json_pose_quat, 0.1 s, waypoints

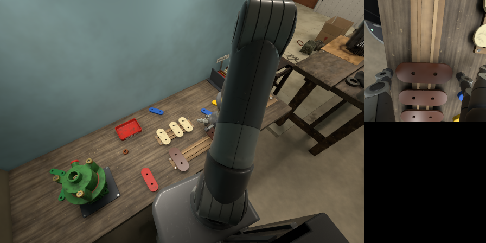R 381 -233 35, 1 1 -100, 98 18 1, 152, tips 0 -92 176, 30 125 157, 0 90 178, -30 122 159. Base. Head -23 55. Camera 7 129 852, 53 -22 -82, -39 -92 0
{"arm": {"position": [0.381, -0.233, 0.035], "rotation": [0.002, 0.642, 0.767, 0.007], "gripper": 0.152, "thumb": [0.000, -0.092, 0.176], "index": [0.030, 0.125, 0.157], "middle": [0.000, 0.090, 0.178], "ring": [-0.030, 0.122, 0.159]}, "base": [0.000, 0.000, 0.000], "head": [-0.399, 0.958]}

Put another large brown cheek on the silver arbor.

{"arm": {"position": [0.381, -0.233, 0.029], "rotation": [0.004, 0.638, 0.770, 0.007], "middle": [0.000, 0.089, 0.178], "ring": [-0.030, 0.126, 0.156]}, "head": [-0.387, 0.952]}
